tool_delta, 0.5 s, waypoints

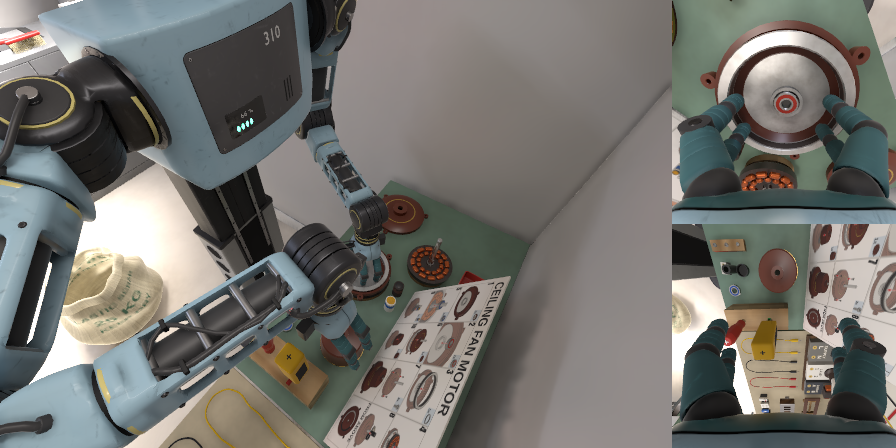R -23 512 172, -1 100 1, 80 1 -60, 112, tips 19 -66 131, 19 66 131, -19 66 131, -19 -66 131. L 63 746 427, 1 100 -1, -25 1 97, 81, tips 19 48 131, 19 -49 131, -19 -48 131, -19 46 131. Base. Camera 1583, -2 79 61, 100 2 0

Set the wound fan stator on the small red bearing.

R500500500500500500500t500500500i500500500m500500500r500500500 L500500500500500500458t500477500i500522500m500521500r500478500 B500500500
